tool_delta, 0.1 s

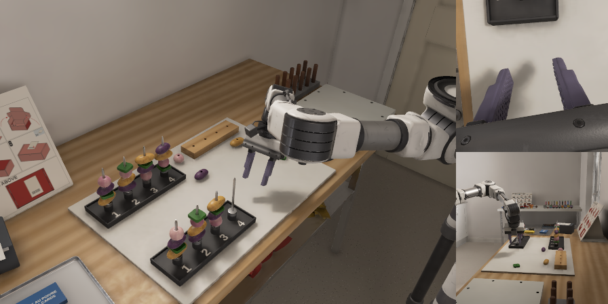R 109 740 915, -23 90 -37, -85 0 52, 46. Base. Camera 1643, 3 58 81, 100 -5 0

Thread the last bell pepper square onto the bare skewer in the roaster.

R452504478503500493500 B500500500
